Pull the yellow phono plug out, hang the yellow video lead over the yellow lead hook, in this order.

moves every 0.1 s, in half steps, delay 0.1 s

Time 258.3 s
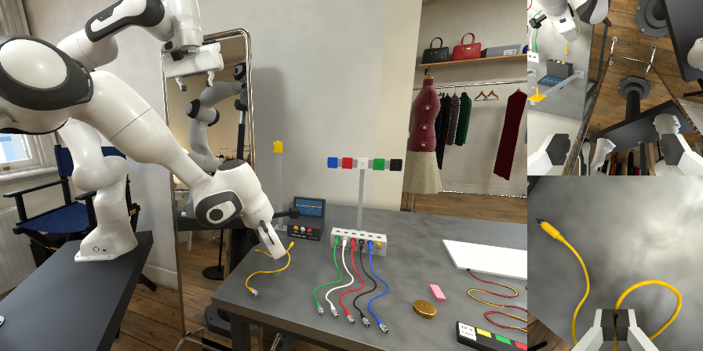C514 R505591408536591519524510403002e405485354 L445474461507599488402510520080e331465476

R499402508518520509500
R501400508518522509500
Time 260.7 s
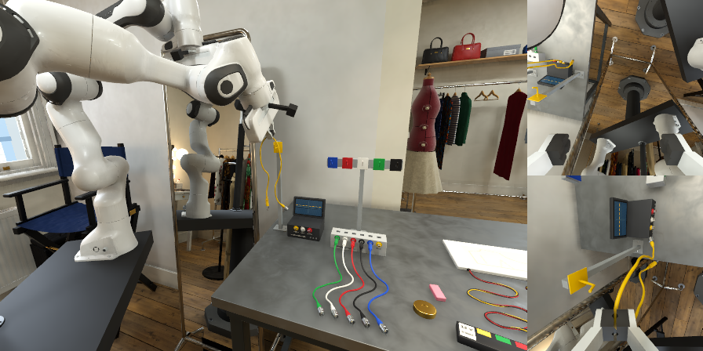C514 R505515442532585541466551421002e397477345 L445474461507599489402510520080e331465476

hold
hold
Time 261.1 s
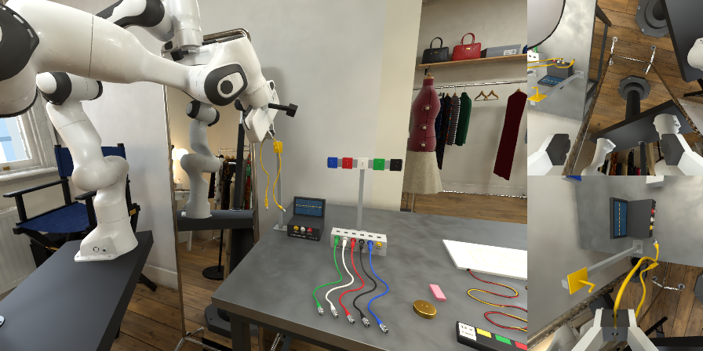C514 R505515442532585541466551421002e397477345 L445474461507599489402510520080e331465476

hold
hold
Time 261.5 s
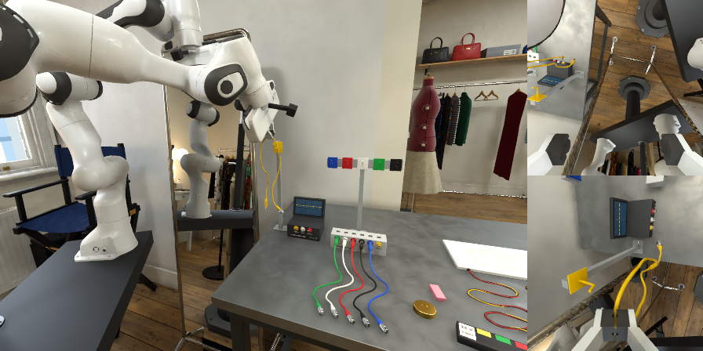C514 R505515442532585541466551421002e397477345 L445474461507599489402510520080e331465476

hold
hold
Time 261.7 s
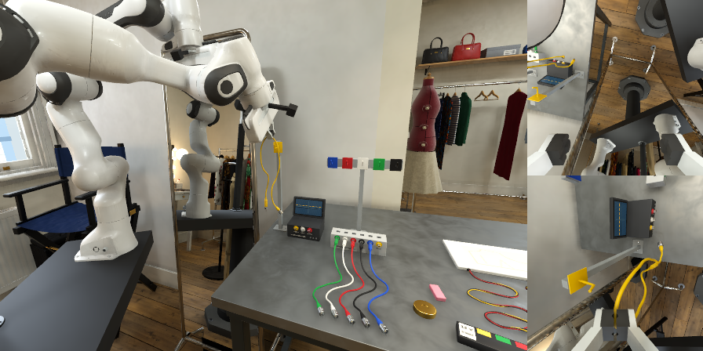C514 R505515442532585541466551421002e397477345 L445474461507599489402510520080e331465476

hold
hold
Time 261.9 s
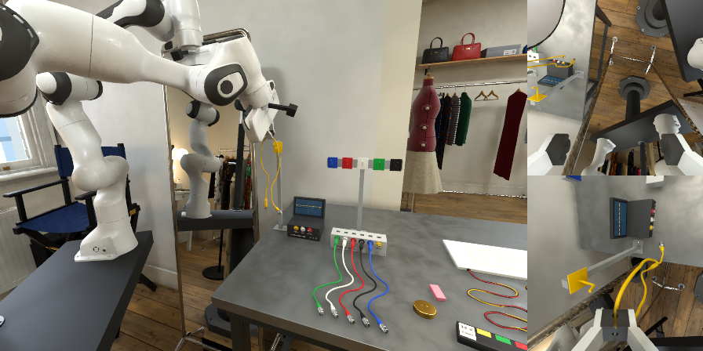C514 R505515442532585541466551421002e397477345 L445474461507599489402510520080e331465476

hold
hold
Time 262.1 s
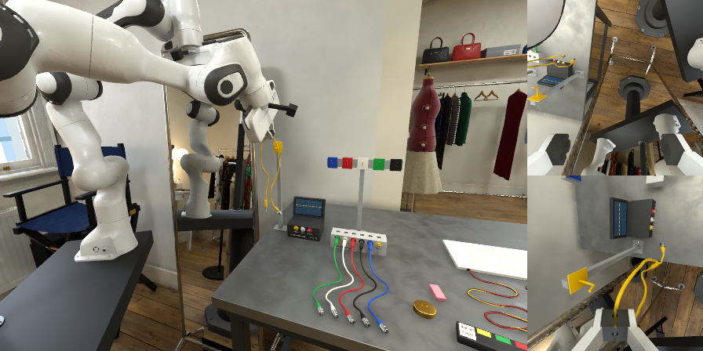C514 R505515442532585541466551421002e397477345 L445474461507599489402510520080e331465476

hold
hold
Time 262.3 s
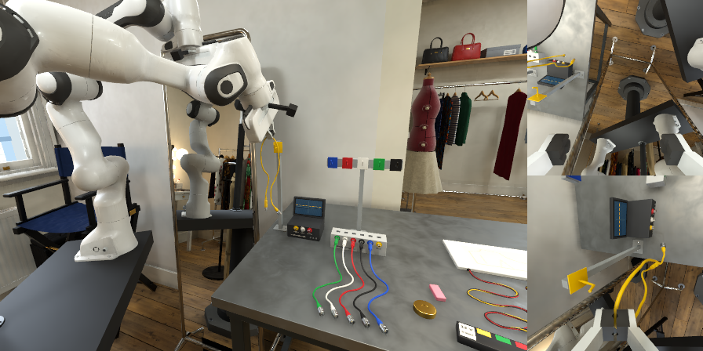C514 R505515442532585541466551421002e397477345 L445474461507599489402510520080e331465476

hold
hold
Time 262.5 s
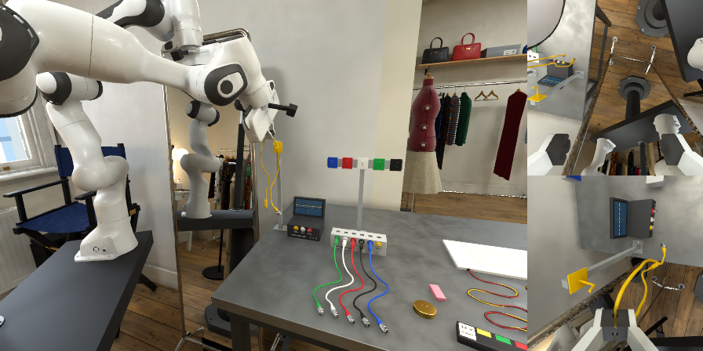C514 R505515442532585541466551421002e397477345 L445474461507599489402510520080e331465476

hold
hold
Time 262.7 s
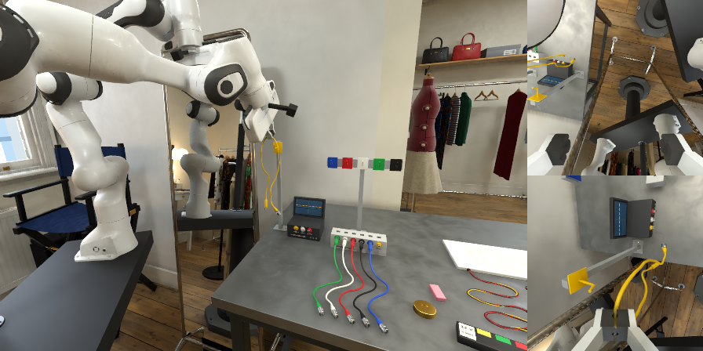C514 R505515442532585541466551421002e397477345 L445474461507599489402510520080e331465476

hold
hold
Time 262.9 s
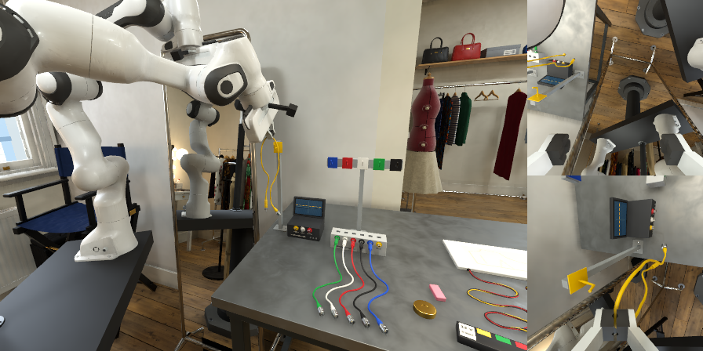C514 R505515442532585541466551421002e397477345 L445474461507599489402510520080e331465476

R503500508
R507502515
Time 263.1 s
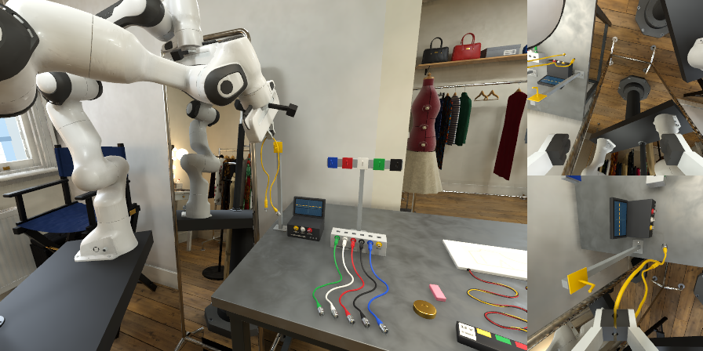C514 R506515442532585541466551421002e397477345 L445474461507599489402510520080e331465476

R513504528
R517504540e515532542
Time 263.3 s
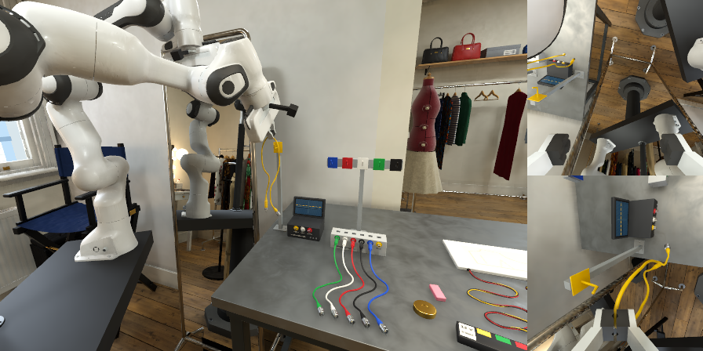C514 R507515444532585541466551421002e398478347 L445474461507599489402510520080e331465476

R521504549e522542547
R523506551
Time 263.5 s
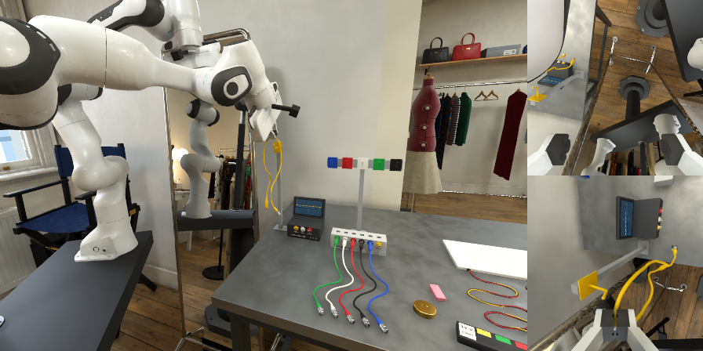C514 R509515449532586541466551421002e400481351 L445474461507599489402510520080e331465476

R526506544
R523508539
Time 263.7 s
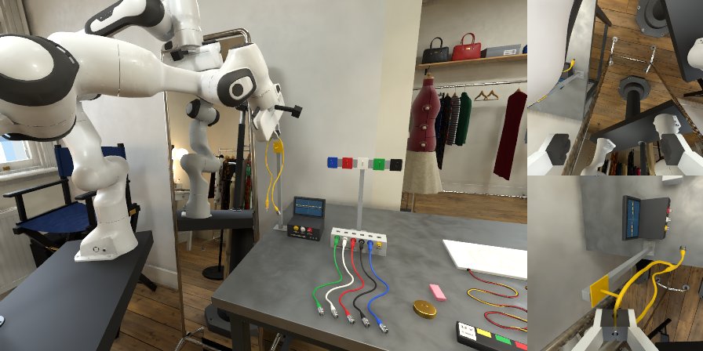C514 R511516454532586541466550421002e403486356 L445474461507599489402510520080e331465476

R517510529
R515514518
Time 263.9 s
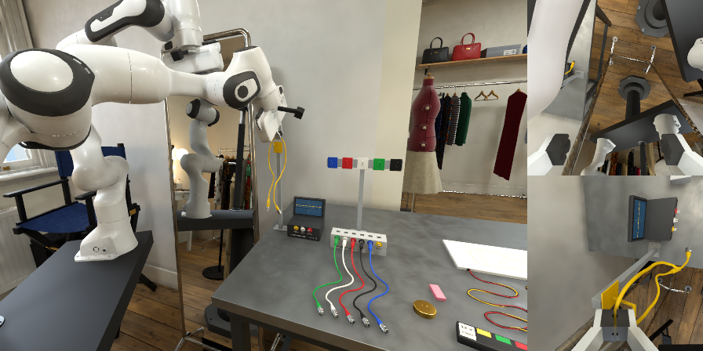C514 R513517459532586541466550421002e407491360 L445474461507599489402510520080e331465476

R514518508
R510524500
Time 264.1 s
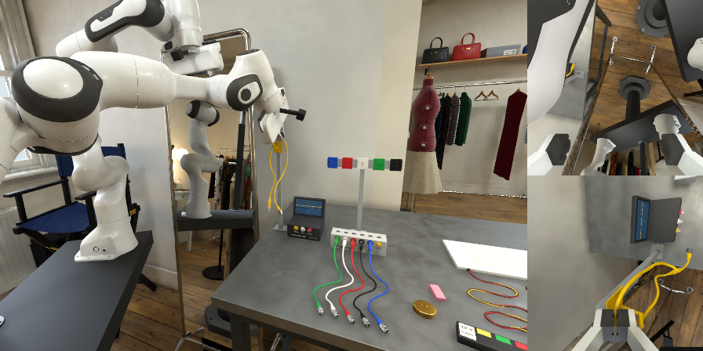C514 R515519460532585541466551421002e409494361 L445474461507599489402510520080e331465476

R508524497
R508518497
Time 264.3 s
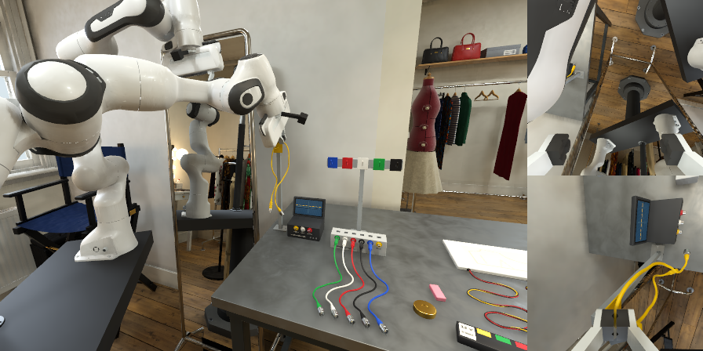C514 R516522460532585541466551421002e410495362 L445474461507599489402510520080e331465476

R506512497
R502510498
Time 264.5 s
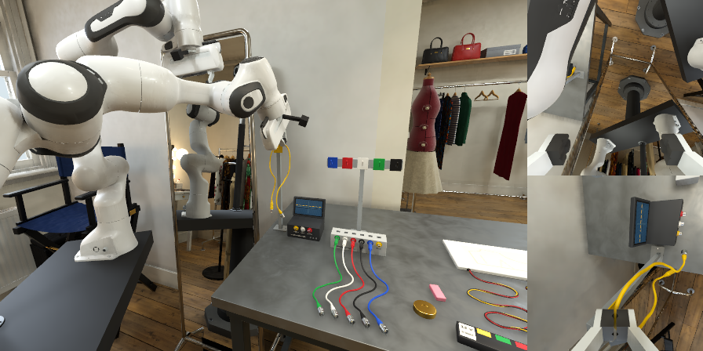C514 R517523460532585541466551421002e410495362 L445474461507599489402510520080e331465476

hold
hold
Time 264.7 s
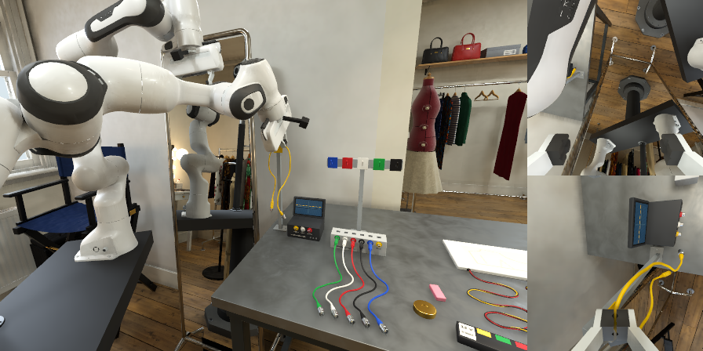C514 R517524459532585541466551421002e410495362 L445474461507599489402510520080e331465476

hold
hold
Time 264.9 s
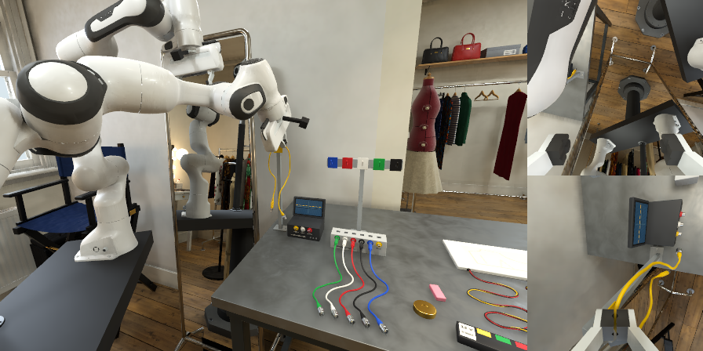C514 R517524459532585541466551421002e410495362 L445474461507599488402510520080e331465476

hold
hold
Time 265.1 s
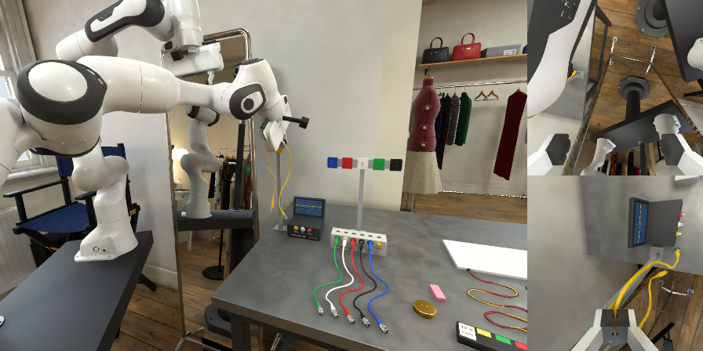C514 R517524459532585541466551421002e410495362 L445474461507599489402510520080e331465476

hold
hold
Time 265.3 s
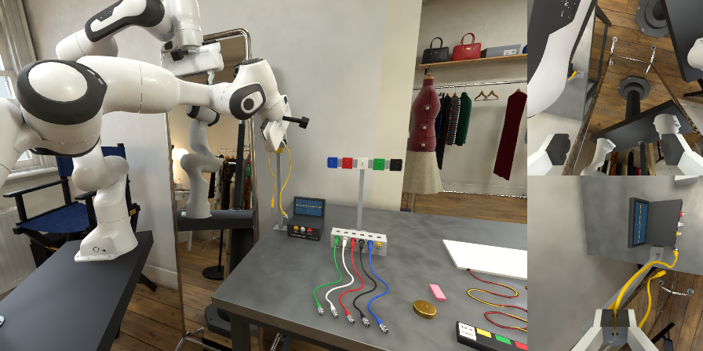C514 R517524459532585541466551421002e410495362 L445474461507599489402510520080e331465476

hold
hold
